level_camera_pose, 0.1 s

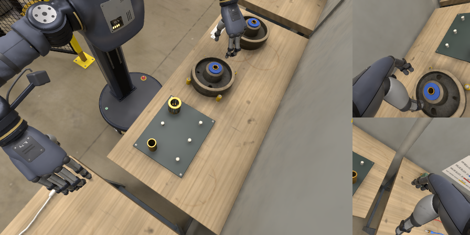R -232 469 82, 0 100 0, 74 0 -67, 96, tips 15 -12 123, 21 106 124, 4 106 125, -13 107 122, -28 104 102. L 203 526 519, 0 100 0, -46 0 89, 71, tips 15 -4 125, 24 -89 126, 6 -90 126, -10 -40 66, -21 -39 59. Camera 1581, 5 92 39, 100 -5 0
R442617270500600500574500433096t500500500i500500500m500500500r500500500l500500500 L551632380500600500454500589071t500500500i500500500m500500500r500500500l500500500

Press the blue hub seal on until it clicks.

done
